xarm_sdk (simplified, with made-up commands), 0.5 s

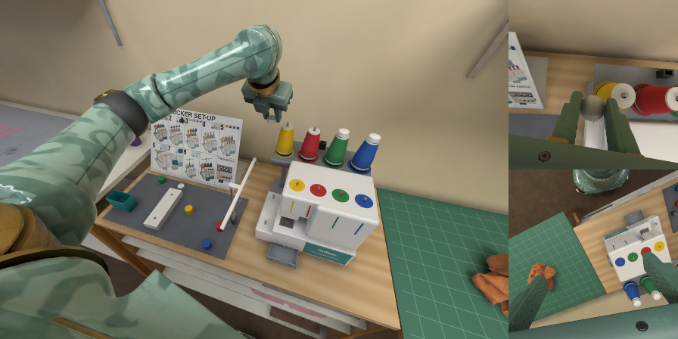R 323 -129 644, 0 0 -100, 0 100 0, 110. L 583 241 371, 50 3 -87, 6 -100 -1, 27. Base. Head 30 45. Camera 127 41 645, 62 35 -70, 50 -87 0
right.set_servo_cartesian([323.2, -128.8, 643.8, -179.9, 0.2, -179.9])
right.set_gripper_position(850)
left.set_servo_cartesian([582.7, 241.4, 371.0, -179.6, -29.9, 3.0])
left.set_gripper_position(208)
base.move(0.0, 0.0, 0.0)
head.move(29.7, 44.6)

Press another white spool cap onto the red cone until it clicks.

right.set_servo_cartesian([323.2, -129.0, 643.8, -180.0, 0.2, -179.9])
left.set_servo_cartesian([617.3, 149.1, 399.7, -179.9, -30.0, -10.8])
left.set_gripper_position(0)
base.move(0.0, -0.1, 0.0)
